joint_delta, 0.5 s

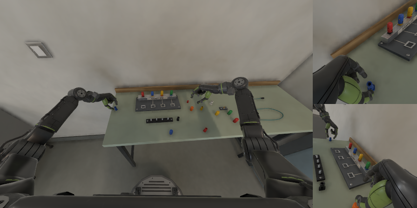R joints 40 31 -8 71 83 -86 -39, 555 -238 115, -9 44 -89, 65 71 28, 21, tips 15 21 124, 15 72 125, 6 44 74, -10 40 66, -21 39 60. L joints 39 47 -35 75 81 -58 -7, 562 294 35, -11 -34 -93, -95 31 0, 17, tips 15 -25 124, 16 -71 125, 6 -44 74, -10 -40 66, -21 -39 60. Torso joints 473. Base. Camera 103 1 579, 66 1 -75, 1 -100 0

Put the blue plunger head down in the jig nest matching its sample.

R500500500500500500500499t500500500i500500500m500500500r500500499l500500500 L492493498494496510495490t500493500i500507500m500500500r500500499l500500500 B500500500
